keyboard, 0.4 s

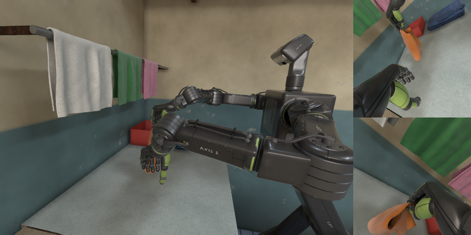R -91 213 804, -31 95 11, -88 -33 34, 0, tips 16 39 124, 21 54 126, 5 53 126, -13 47 121, -28 49 110. L -46 302 522, -3 100 8, 40 9 -91, 49, tips 14 -15 125, 21 -79 125, 4 -79 125, -13 -80 121, -28 -82 109. Base. Camera 487, 1 21 98, 100 -4 0

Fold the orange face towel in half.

R> a23 f23 s41 k1 e4 l2 L> d2 r6 s20 x1
